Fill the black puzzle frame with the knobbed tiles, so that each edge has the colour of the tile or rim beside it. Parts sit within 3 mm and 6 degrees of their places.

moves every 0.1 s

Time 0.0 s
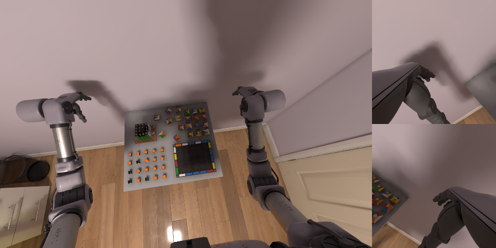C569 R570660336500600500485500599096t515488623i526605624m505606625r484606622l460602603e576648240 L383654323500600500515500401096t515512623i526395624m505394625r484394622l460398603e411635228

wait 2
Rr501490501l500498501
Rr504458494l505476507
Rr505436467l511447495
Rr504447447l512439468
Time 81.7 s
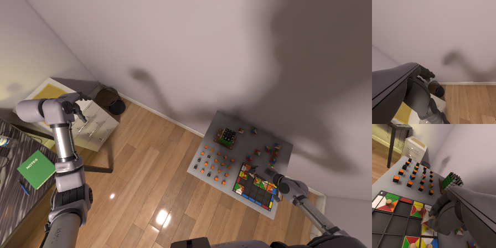C568 R599722256498600500430499572005t515537624i521556625m505556625r488541557l472539551e623616184 L379652328500600500514500401096t515512623i526395624m505394625r484394622l460398603e406634233

R497513474499475501500
R497516487499481502500
R499510496500490501500
hold
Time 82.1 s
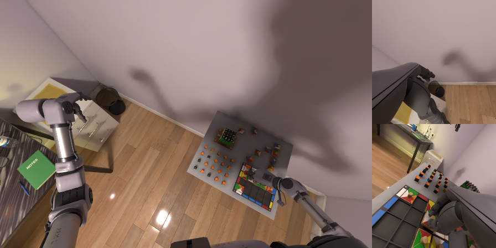C568 R598726250497600500416498554005t515537624i521556625m505556625r488542556l472540551e622618186 L378652328500600500514500401096t515512623i526395624m505394625r484394622l460398603e406634233

R501501499499499500500
hold
hold
hold
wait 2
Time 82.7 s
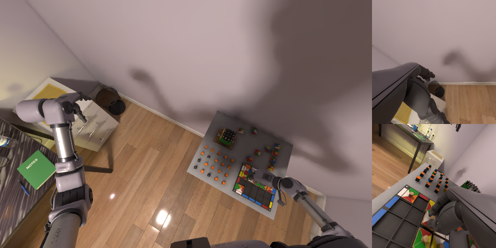C568 R599727250497600499416498554005t515537624i521556625m505556625r488542556l472540551e622618187 L379652328500600500514500401096t515512623i526395624m505394625r484394622l460398603e406634233

R501502500500497500500
R501504500500495500500
R501507501500496500500
R500509500
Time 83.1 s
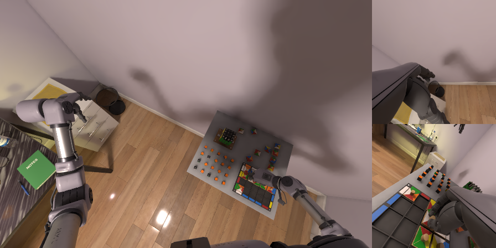C568 R599728250497600499413498549005t515537624i521556625m505556625r488542556l472540551e621620188 L379652328500600500514500401096t515512623i526395624m505394625r484394622l460398603e406634233

hold
hold
R500501500
hold
Rt500505499i500497499m500498499r500501500
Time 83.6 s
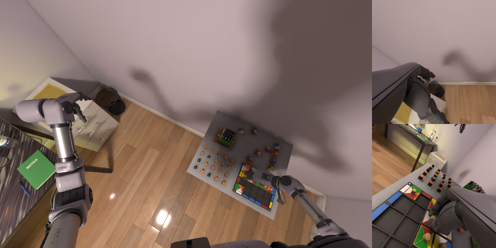C568 R599730250497600498413498549005t515537624i521557625m505556625r488543556l472540551e620621188 L379653328500600500514500401096t515512623i526395624m505394625r484394622l460398603e406634233

R500500500t500502500i500499500m500499500r500501500
Rt500499500i500501500m500501500r500499500
Rr500499500
Rt500499500i500501500m500501500
Rt500499500i500501500m500501500
Rt500496500i500503500m500503500
Rt500492500i501508500m500508500r500499503l500499502
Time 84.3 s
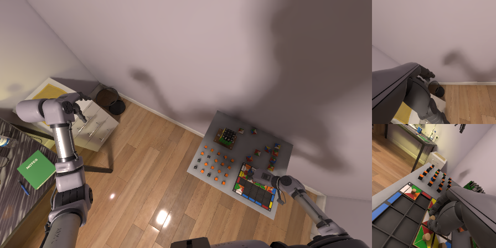C568 R599730250497600498413498549010t515534624i522560625m505559625r488542556l472540551e620621188 L379652328500600500514500401096t515512623i526395624m505394625r484394622l460398603e406634233

R500498500t500490500r500499505l501498505
R501489500r500500506l501498506
R503480504500501500500t500498500r500499506l500498505
R513480517500504500500r500499505l500500504
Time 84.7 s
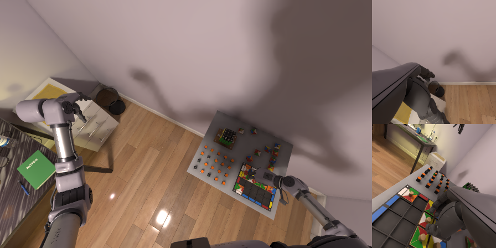C568 R600724251497600498414499550025t515526624i522566626m505566625r489541563l473537557e624617188 L379652328500600500514500401096t515512623i526395624m505394625r484394622l460398603e406634233

R524486531500506500500
R532493542501507499500t500501500l500500502
R536498547501508499500
R537500549500508499500
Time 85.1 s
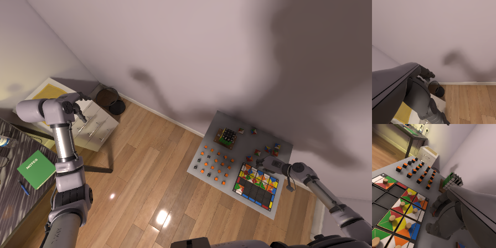C568 R614722269498600499420499559024t515527624i522566626m505566625r489540566l473537559e628616199 L378652328500600500514500401096t515512623i526395624m505394625r484394622l460398603e406634233

R537500549500507499500
R535500546501507499500
R533501542501508499500
R529503537500508499500
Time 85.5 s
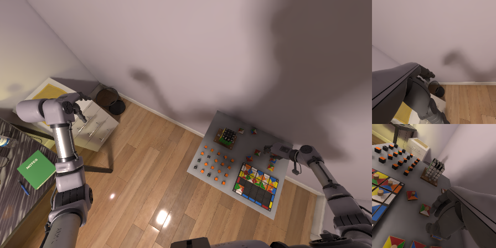C568 R628722288499600500427499568024t515528624i522566626m505566625r489540566l473537560e624623214 L379652328500600500514500401096t515512623i526395624m505394625r484394622l460398603e406634233

R524506531500507499500
R515511520500506498500
R508513511500505498500
R503510504500503499500
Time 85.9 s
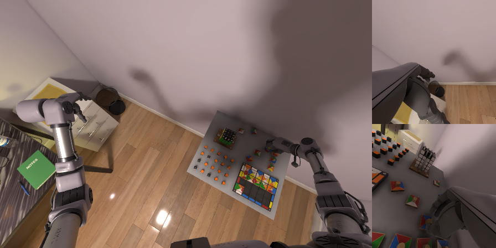C568 R634726296499600500432500574024t515528624i522566626m505566625r489540566l473537560e618628227 L378652328500600500514500401096t515512623i526395624m505394625r484394622l460398603e406634233

hold
hold
hold
R501506500t500501500i500497500m500498500
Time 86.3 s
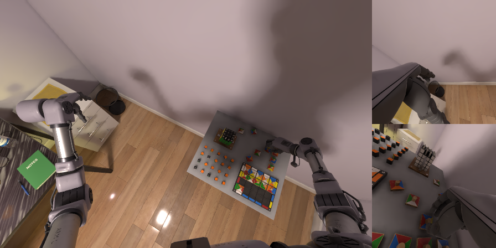C568 R634727296500600500433500574024t515528624i522566626m505566625r489540566l473537560e617629228 L379652328500600500514500401096t515512623i526395624m505394625r484394622l460398603e406634233

R501511500t500504500i499494500m500495500
R499511500
R499508500t500504500i499494500m500495500
R500505500t500504500i499494500m500495500
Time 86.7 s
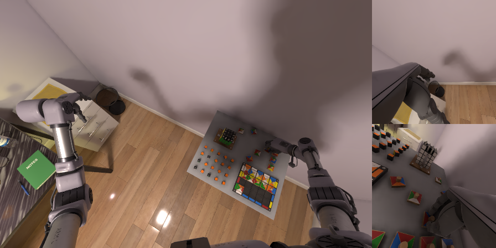C568 R634731296500600500433500574013t515532624i522560626m505560625r489540566l473537560e614630233 L379652328500600500514500401096t515512623i526395624m505394625r484394622l460398603e406634233

Ri499494500m500495500
Rt500504500i499493499m500495500
Rt500504500i499494499m500495500
Rt500499500i500499499m500495500
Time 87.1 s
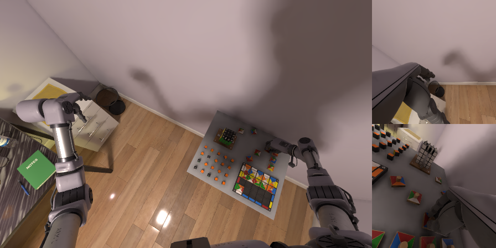C568 R634731296500600500433500574006t515534625i521555626m505555626r489540566l473537560e614630234 L379652328500600500514500401096t515512623i526395624m505394625r484394622l460398603e406634233

R500499500500501500500t500503499i500497499m500499499
R501490499500503500500t500508497i500495498m500498498r500500499l500500498
R500481497500507500500t501510497r500500497
R494478488500513499500t501507498i500497499l500500497
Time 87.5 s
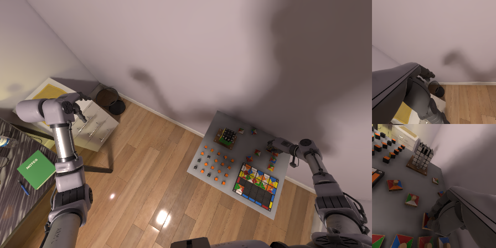C568 R634726295500600500438501579005t515535624i521554625m505554625r489540564l473537558e618629226 L379652328500600500514500401096t515512623i526395624m505394625r484394622l460398603e406634233

R485480479500518500500i500496499r500500497
R478486471500521501500t501508498r500500497l500500498
R475493467501521501500i500495498m500497498l500500498
R473498465501520501500r500500497l500500498
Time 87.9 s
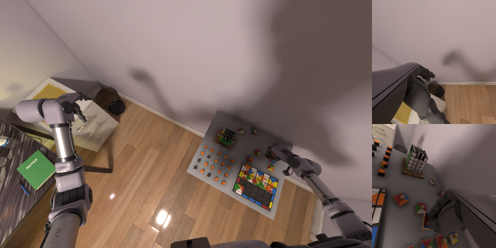C568 R625721283500600499464501593005t515535624i521554626m505554625r489540560l473537555e625621203 L379652328500600500514500401096t515512623i526395624m505394625r484394622l460398603e406634233

R473500465501519501500r500501497l500500498
R476500467501519501500m500497499l500501498
R476500466501519500500
R476501466501519500500r500501498l500501498
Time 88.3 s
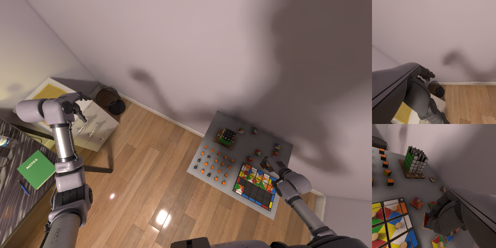C568 R615720269499600500491500600005t515535624i521554625m505554625r488541558l473538553e617622183 L379652328500600500514500401096t515512623i526395624m505394625r484394622l460398603e406634233

R475502466501519500500
R474502464500519500500
R472502460500521500500r500501499l500501499
R470502456501524501500
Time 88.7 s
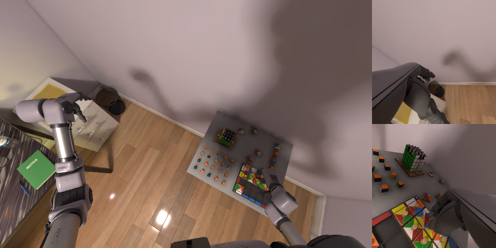C568 R603720253499600501521499598005t515535624i521554625m505554625r488542556l473539552e604623167 L379652328500600500514500401096t515512623i526395624m505394625r484394622l460398603e406634233

R469502456501526501500
R471502460501526501500
R475505466501526500500
R480509471500525500500
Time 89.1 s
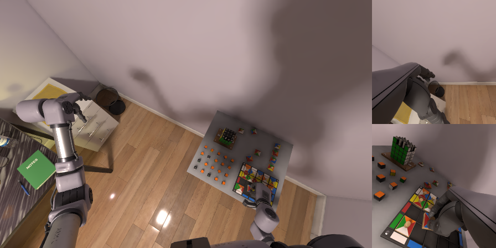C568 R592722236500600503556498583005t515535624i521554625m505554625r488543556l472539551e585622154 L378652328500600500514500401096t515512623i526395624m505394625r484394622l460398603e406634233

R488513483500521501500
R494515493500515501500
R499510498500508500500
hold
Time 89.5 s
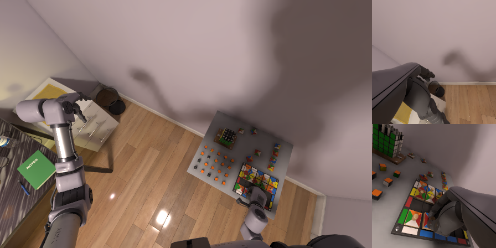C568 R589726233499600503570498571005t515535624i521554625m505554625r488543556l472539551e575625153 L378652328500600500514500401096t515512623i526395624m505394625r484394622l460398603e406634233

hold
R500500500
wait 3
R500502501500501500500
R499504501500502500500
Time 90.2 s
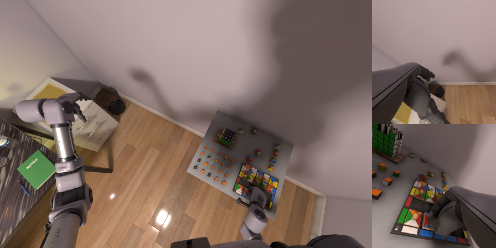C568 R589727233499600503571498571005t515535624i521554625m505554625r488543556l472539551e575626154 L379652328500600500514500401096t515512623i526395624m505394625r484394622l460398603e406634233

R499507501500502500500
R500509501
R501506501
R500502500
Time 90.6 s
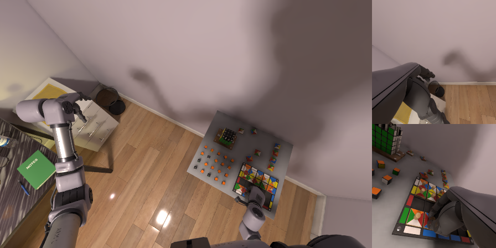C568 R589730234499600503572498569005t515535624i521554625m505554625r488543556l472539551e574628155 L379652328500600500514500401096t515512623i526395624m505394625r484394622l460398603e406634233

Rt502508498l500501500
hold
Rt502506498i500497499
Rt500502500i500499500m500499500
R500500500t500499500i500501500m500501500l500499500
hold
Rt500499500i500501500m500501500
Rt500499500i500501500m500501500
Rt500496500i500503500m500503500
Rt500492500i501509500m500510500r500499503l500499502
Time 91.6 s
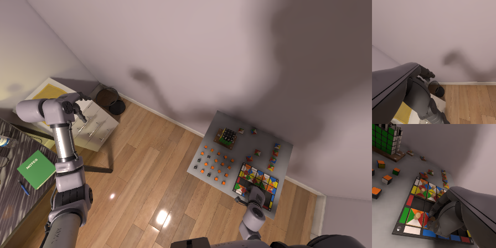C568 R589729234499600503572498570010t515532624i521557625m505557625r488543556l472539551e574628155 L379652328500600500514500401096t515512623i526395624m505394625r484394622l460398603e406634233

R500499500t500490500i501510500r500498506l500499504
R500490500500499500500t500491500r500497507l501498505
R501482502500496500500t500497500r500499506l500499505
R504481514500487500500t500502500r500500505l500499504
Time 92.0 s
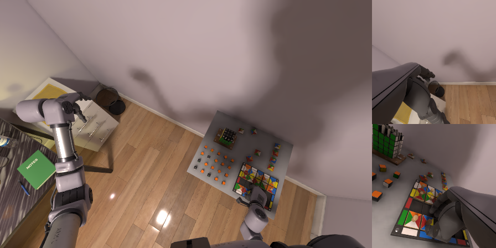C568 R589725234499600503569499573028t515523624i522566625m505566625r489540563l473537557e575625153 L378652328500600500514500401096t515512623i526395624m505394625r484394622l460398603e406634233

R508485528499478500500t500504500l500500503
R512491543499472500500t500504500r500500502
R514497552500469499500
R516499557500468499500
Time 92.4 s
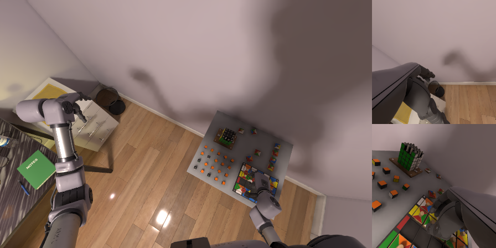C568 R594722253499600502533499595024t515527624i522566625m505566625r489540566l473537559e588627161 L379652328500600500514500401096t515512623i526395624m505394625r484394622l460398603e406634233

R516499555499469499500
R514500550499470499500
R512501545500469499500
R510504537500469499500
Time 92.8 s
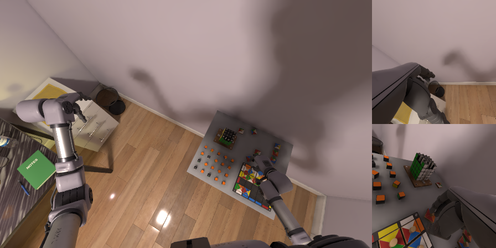C568 R600722274500600501488499599024t515528624i522566625m505566625r489540566l473537559e602632178 L379652328500600500514500401096t515512623i526395624m505394625r484394622l460398603e406634233

R508508529499470499500
R504511518499475500500
R502511509500480500500
R500507502500489500500
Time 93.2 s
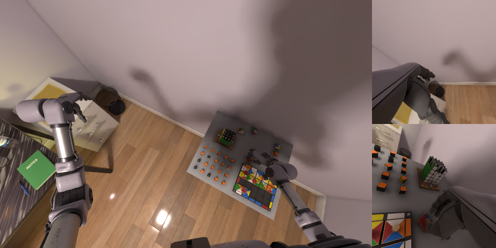C568 R602726281500600500456500590024t515528624i522566625m505566625r489540566l473537559e610633192 L379652328500600500514500401096t515512623i526395624m505394625r484394622l460398603e406634233

hold
hold
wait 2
R500506500t500501500i500498500m500498500
R499511499t500504500i499495500m500495500
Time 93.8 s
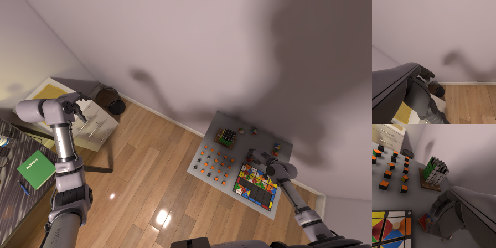C568 R602727281500600500455500589023t515528624i522566625m505566625r489540566l473537559e609633194 L379653328500600500514500401096t515512623i526395624m505394625r484394622l460398603e406634233

R498512499i499495500m500495500
R499509500t500504500i499494500m500495500
R500505501t500504500i499494500m500495500
Ri499494500m500495500
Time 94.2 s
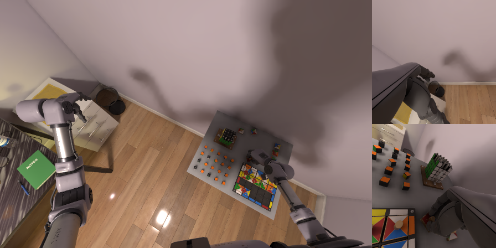C568 R602731281500600500455500589012t515532624i521559626m505559625r489540566l473537559e607635195 L378652328500600500514500401096t515512623i526395624m505394625r484394622l460398603e406634233

Rt500504500i499494500m500495500
Rt500499500i499493500m500495500
Ri500496499m500495500
R501500498t500504499i500497498m500499499
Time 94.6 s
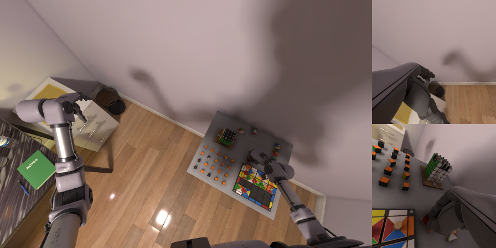C568 R602731281500600500455500589007t515532625i521554627m505554626r489540566l473537559e607635195 L379652328500600500514500401096t515512623i526395624m505394625r484394622l460398603e406634233

R501494498500503500500t501510498i500497498m500499499r500500498l500500498
R501487499500509500500t501513497i500498498m500499498r500500497
R500486500500520500500i500496498m500497498l500500497
R500488498500529501500i499494498m500495498r500500497
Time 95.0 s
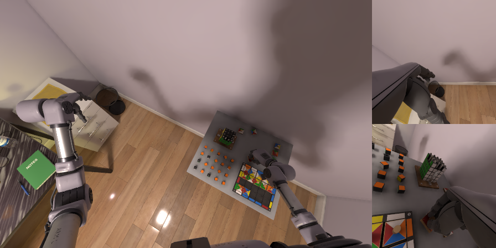C568 R602727281500600500468500595005t515535624i521555626m505555625r489540563l473537557e606634191 L379653328500600500514500401096t515512623i526395624m505394625r484394622l460398603e406634233

R501488493500533501500t501508498r500500497l500500498
R504487488501534500500l500500498
R507489479501536500500r500500497l500500498
R510492470501537500500
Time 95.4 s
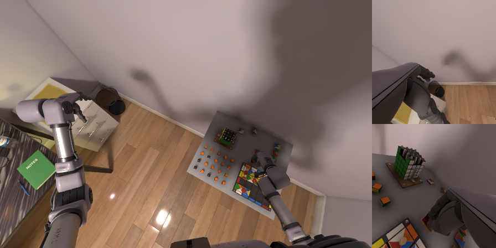C568 R604722276499600500518500598004t515535624i521554626m505554625r489540560l473537555e600634180 L378652328500600500514500401096t515512623i526395624m505394625r484394622l460398603e406634233

R514496461501539500500t502509497m500496498r500501497l500501498
R516499454501540500500
R518500447501541500500
R520500444500541500500r500501498l500501498
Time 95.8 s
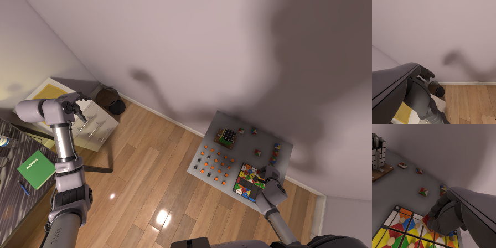C568 R610720257499600502568499573004t515535624i521554626m505554625r488541557l473538553e597629169 L378652328500600500514500401096t515512623i526395624m505394625r484394622l460398603e406634233

R520501445500540499500
R519501447500539499500
R516504454500537500500
R513508463500535500500
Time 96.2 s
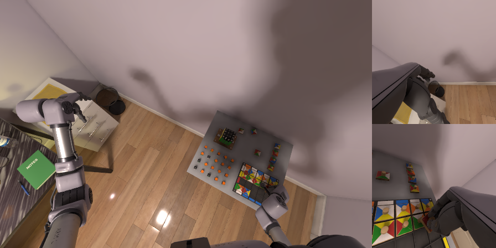C568 R618721235500600503597499525004t515535624i521554626m505554625r488542556l472539551e594625161 L379652328500600500514500401096t515512623i526395624m505394625r484394622l460398603e406634233

R508512475500530499500
R504515486500522499500
R501513495499513500500
R501507499
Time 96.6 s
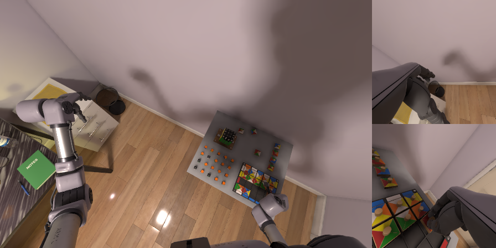C568 R621726228502600503600498492004t515535624i521554626m505554625r488542556l472539551e590629164 L378652328500600500514500401096t515512623i526395624m505394625r484394622l460398603e406634233

hold
R500500499500500500500
hold
hold
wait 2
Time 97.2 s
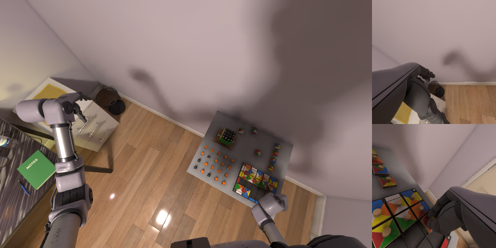C568 R621726228502600503600498491004t515535624i521554626m505554625r488542556l472539551e590629164 L379652328500600500514500401096t515512623i526395624m505394625r484394622l460398603e406634233

R500502500500501500500
R500504500500502500500
R499507501
R499509501
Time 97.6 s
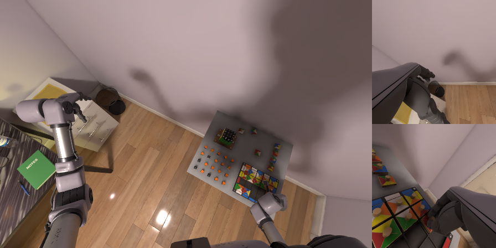C568 R620729228502600503599498490004t515535624i521554626m505554625r488542556l472539551e589631165 L379652328500600500514500401096t515512623i526395624m505394625r484394622l460398603e406634233

R500507500
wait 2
Rt500507499i500496499m500497499r500501500l500501500
R500500500t500502500i500499500m500499500
Rt500499500i500501500m500501500r500499500l500499500
Rr500499500l500499500
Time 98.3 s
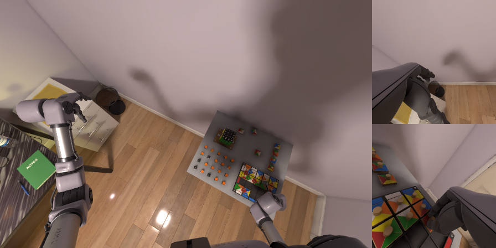C568 R621729228502600503599498490006t515534625i521555626m505555626r488542556l472539551e589631166 L379653328500600500514500401096t515512623i526395624m505394625r484394622l460398603e406634233

Rt500499500i500501500m500501500
Rt500499500i500501500m500501500
Rt500496500i500503500m500503500
R500498500t500492499i501508499m500510499r500499503l500500502
R501488501t500489499i501510499m500511499r500499505l500499505
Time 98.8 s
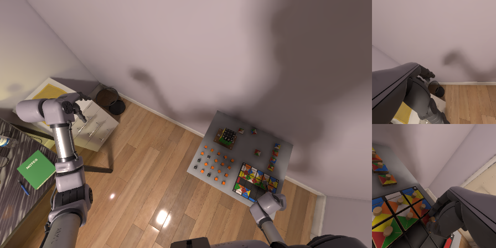C568 R620729228502600503599498489017t515529624i522560626m505561625r488541557l473539552e589631166 L378652328500600500514500401096t515512623i526395624m505394625r484394622l460398603e406634233

R503479506500498500500t500494500m500508500r500500507l500500506
R511480524500496500500t500499501m500503501r500499506l500499505
R518487543499495500500t500503501r500499505l500499504
R523494557499494500500t500504500m500499500
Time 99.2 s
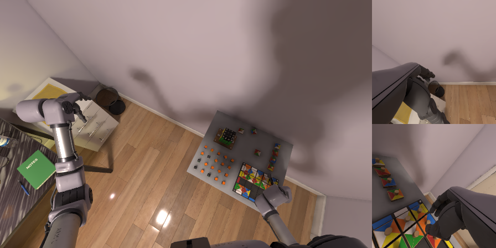C568 R626722241502600502600498495026t515526625i522566625m505566626r489540565l473537558e596630169 L379652328500600500514500401096t515512623i526395624m505394625r484394622l460398603e406634233

R525498561499494501500r500500502
R526500561500494501500t500501500
R527499562500494500500
R526499562500494500500
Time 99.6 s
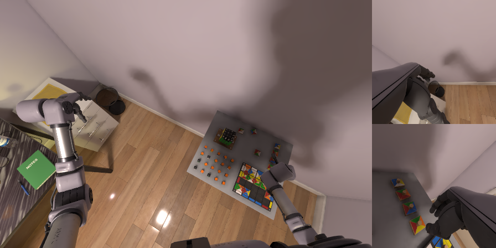C568 R637722267500600502600500504024t515528624i522566625m505566625r489540566l473537559e603636189 L379652328500600500514500401096t515512623i526395624m505394625r484394622l460398603e406634233

R525500560499494500500
R525500560499494500500
R524500558500494499500
R521502549500494499500
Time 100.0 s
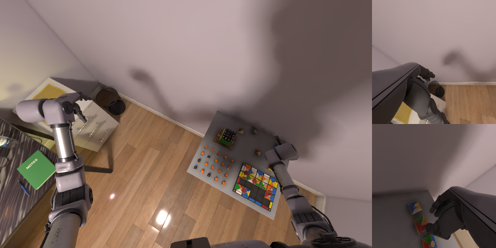C568 R647722292500600501599500513024t515528624i522566625m505566625r489540566l473537559e603641212 L379652328500600500514500401096t515512623i526395624m505394625r484394622l460398603e406634233

R516505539500494500500
R511510527500494500500
R506514515500495500500
R502511506
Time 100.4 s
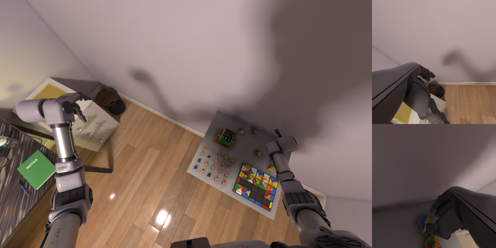C568 R652726302499600500598501521024t515528624i522566625m505566625r489540566l473537559e599642228 L378652328500600500514500401096t515512623i526395624m505394625r484394622l460398603e406634233

R500505501500499499500
hold
hold
hold
hold
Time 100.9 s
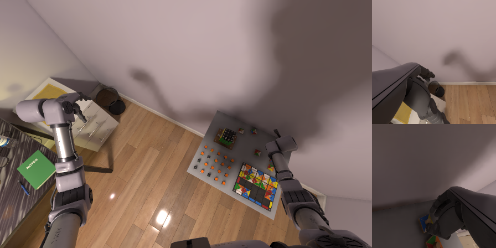C568 R652726302500600500598500521024t515528624i522566625m505566625r489540566l473537559e598642229 L379652328500600500514500401096t515512623i526395624m505394625r484394622l460398603e406634233

R499505500t500504500i500497500m500497500
R499510499t500505500i500496500m500495500
R499511500t500505500i500496500
R500509500t500505500i500496500m500495500
